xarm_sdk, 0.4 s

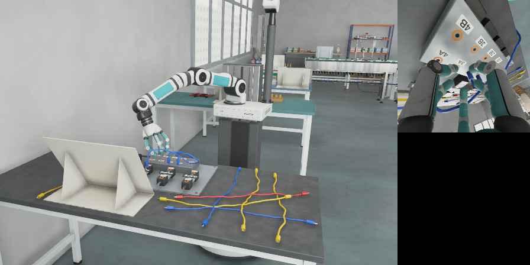R 754 -155 917, 5 46 -89, 9 88 46, 45, tips 0 -31 147, 29 -10 147, 18 25 147, -18 24 147, -29 -9 147. Base. Camera 2124 688 1499, -87 -40 -29, -42 91 1
arm.set_servo_cartesian([754.5, -155.5, 917.3, 152.7, 0.2, 174.0])
arm.set_gripper_position(243)
arm.move_thumb(0.0, -30.6, 146.7)
arm.move_index(29.1, -9.6, 146.6)
arm.move_middle(17.8, 25.1, 146.9)
arm.move_ring(-18.0, 24.4, 146.7)
arm.move_little(-29.4, -9.5, 146.8)
base.move(0.0, 0.0, 0.0)

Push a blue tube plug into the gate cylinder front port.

arm.set_servo_cartesian([754.3, -156.7, 924.7, 152.8, 0.3, 174.0])
arm.set_gripper_position(242)
arm.move_thumb(0.0, -30.1, 146.7)
arm.move_index(29.5, -9.7, 147.0)
arm.move_middle(17.7, 24.8, 146.8)
arm.move_ring(-17.8, 24.3, 147.1)
arm.move_little(-28.8, -9.5, 146.8)
base.move(-0.1, 0.0, 0.0)
